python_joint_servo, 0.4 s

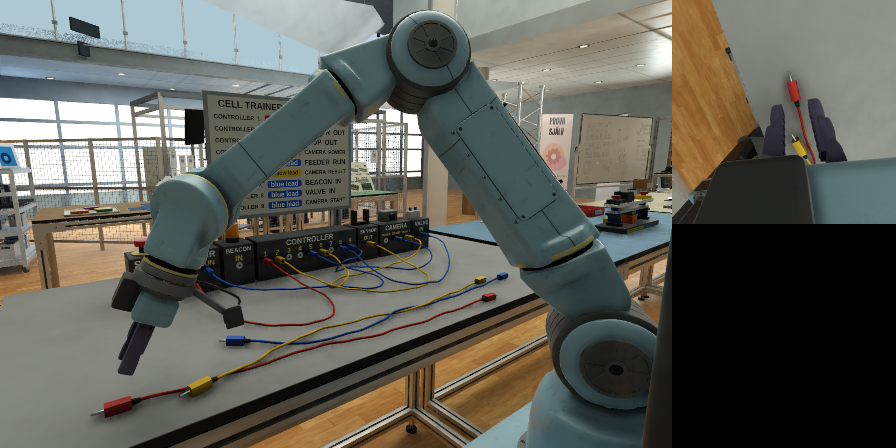R joints -31 29 30 104 -11 31 -34, 359 477 67, 4 45 -89, 99 -10 0, 25. Torso joints 457. Base. Camera -112 507 293, 81 -56 -17, -57 -82 -1
arm.servo_j([-0.544, 0.505, 0.532, 1.809, -0.198, 0.547, -0.593])
arm.gripper.move(0.025)
torso.move(0.457)
base.move(0.000, 0.000, 0.000)

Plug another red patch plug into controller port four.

arm.servo_j([-0.521, 0.555, 0.573, 1.801, -0.205, 0.536, -0.667])
